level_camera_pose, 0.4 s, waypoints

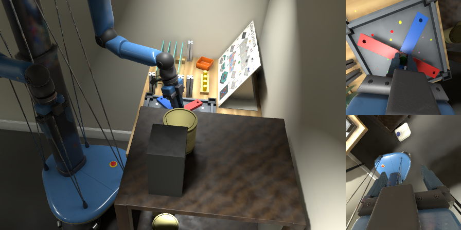R -403 853 830, 12 99 -8, -55 0 -84, 94. L 47 932 1036, 28 94 -20, -59 0 -81, 23. Base. Camera 1043, 2 69 73, 100 -2 0
R399713458512599492445500416094 L512733509528594480441500419023 B500500500

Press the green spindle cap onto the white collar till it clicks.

L512736509528594480441500419013
